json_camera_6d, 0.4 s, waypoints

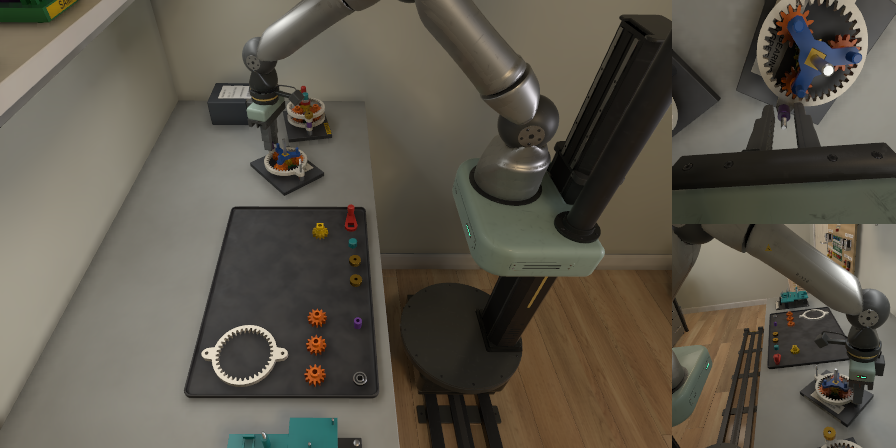R -167 -210 1066, 0 71 70, -34 66 -67, 21. Base. Camera 662, 1 -71 -71
{"arm": {"position": [-0.167, -0.210, 1.066], "rotation": [0.942, 0.239, -0.236, -0.336, 0.663, -0.669], "gripper": 0.021}, "base": [0.000, 0.000, 0.000]}

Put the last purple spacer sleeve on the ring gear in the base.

{"arm": {"position": [-0.167, -0.230, 1.045], "rotation": [0.942, 0.240, -0.236, -0.337, 0.662, -0.670], "gripper": 0.021}, "base": [0.000, 0.000, 0.000]}
